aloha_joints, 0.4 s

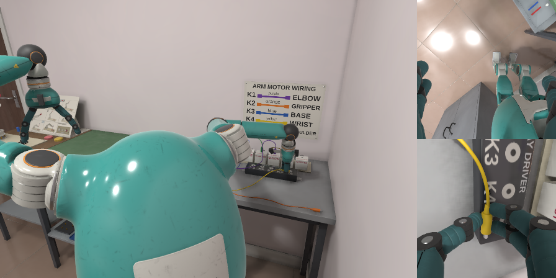R joints 89 32 116 107 -58 -84 -83, 269 -673 877, 25 -25 -93, 71 -61 36, 5, tips 0 -12 145, 12 10 146, -12 11 146. L joints 115 82 -61 112 -58 109 -27, 366 243 1180, 0 0 -100, 0 -100 0, 126, tips 0 75 145, 12 -74 147, -12 -74 147. Torso joints 461. Base. Camera -541 104 1453, 85 -39 -36, -42 -91 -1
[2.004, 1.439, -1.061, 1.961, -1.019, 1.901, -0.464, 1.00, 0.000, 0.075, 0.145, 0.012, -0.074, 0.147, -0.012, -0.074, 0.147, 1.547, 0.564, 2.017, 1.870, -1.017, -1.467, -1.455, 0.04, 0.000, -0.012, 0.145, 0.012, 0.010, 0.146, -0.012, 0.011, 0.146, 0.461, 0.000, 0.000, 0.000]

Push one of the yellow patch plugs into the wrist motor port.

[2.002, 1.439, -1.063, 1.961, -1.020, 1.900, -0.465, 1.00, 0.000, 0.075, 0.145, 0.012, -0.074, 0.147, -0.012, -0.074, 0.147, 1.667, 0.554, 1.938, 1.877, -1.095, -1.405, -1.177, 0.00, 0.000, 0.006, 0.136, 0.012, -0.004, 0.140, -0.012, -0.004, 0.140, 0.462, 0.000, 0.000, 0.000]
